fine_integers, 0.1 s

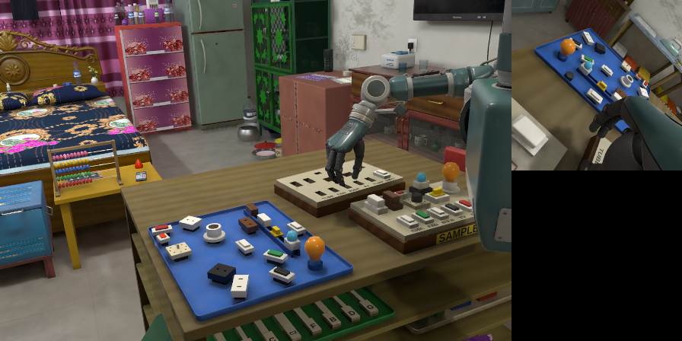R 348 -369 110, 1 -1 -100, 63 78 0, 37, tips 14 21 124, 24 73 125, 7 73 125, -10 40 66, -22 39 59. Base. Camera 189 749 528, 32 -89 -33, -95 -32 -6
34812,-36944,10952,10427,29548,-89,3722,1434,2068,12431,2381,7281,12538,654,7298,12532,-976,4020,6570,-2164,3949,5947,0,0,0

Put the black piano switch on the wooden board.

36223,-31340,10804,9792,29802,55,3730,1451,2062,12428,2360,7234,12533,651,7305,12529,-982,4009,6521,-2159,3965,5888,9,0,2
